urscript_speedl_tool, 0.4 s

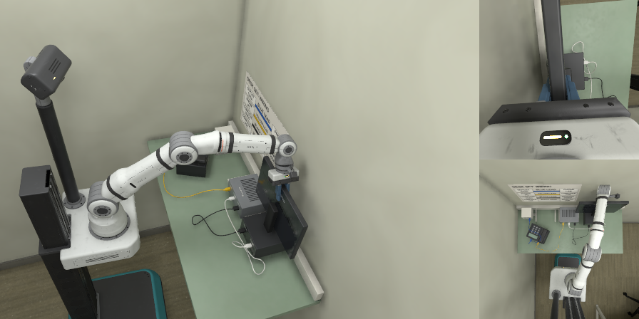R 282 1152 983, 9 95 -29, -94 -2 -35, 22. Base. Camera 1458, 7 70 71, 100 -10 0

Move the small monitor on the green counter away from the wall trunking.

speedl(in_tool([0.020, 0.006, -0.072, 0.00, 0.00, 0.00]), a=5)
rq_move(255)
set_base([0.000, 0.000, 0.000])
